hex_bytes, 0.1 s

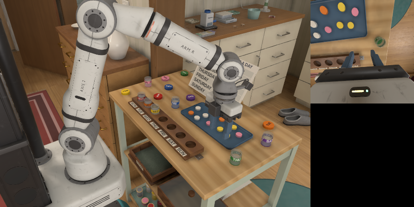R 197 535 660, 0 100 0, 52 0 -86, 51. Base. Camera 627, -1 54 84, 100 2 0

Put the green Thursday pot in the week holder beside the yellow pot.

8318EF83F8028087E288E800800800
